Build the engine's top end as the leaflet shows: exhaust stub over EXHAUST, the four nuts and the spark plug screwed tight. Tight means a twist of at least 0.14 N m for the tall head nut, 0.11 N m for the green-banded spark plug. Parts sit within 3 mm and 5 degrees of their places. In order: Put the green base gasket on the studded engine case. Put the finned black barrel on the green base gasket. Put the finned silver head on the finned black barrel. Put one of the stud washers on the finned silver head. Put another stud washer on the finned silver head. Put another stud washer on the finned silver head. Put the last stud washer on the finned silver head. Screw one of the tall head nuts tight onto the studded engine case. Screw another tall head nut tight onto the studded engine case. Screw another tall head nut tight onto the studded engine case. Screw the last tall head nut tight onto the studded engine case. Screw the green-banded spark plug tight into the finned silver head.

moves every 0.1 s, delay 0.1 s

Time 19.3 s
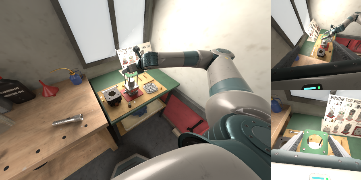C547 R487596392457563564583500556097e601556353 L409498310545552572584501446128e339532235 E476547

hold
hold
hold
R501511500
R501523500
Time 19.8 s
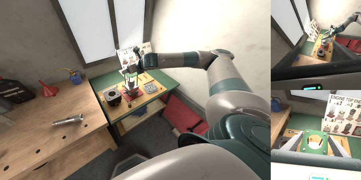C547 R487597392457563564583500556097e601557353 L409498310545552572584501446128e339532235 E476547

R501535500e498517499
R500539499
R500541499
R500541499
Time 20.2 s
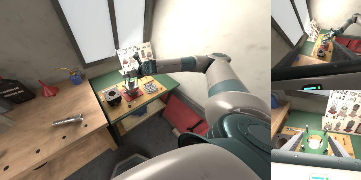C547 R487609392457563564583500556097e601563353 L409498310545552572584501446128e339532235 E476547

R501541499
R501540499e497521497
R501534499
R500525498
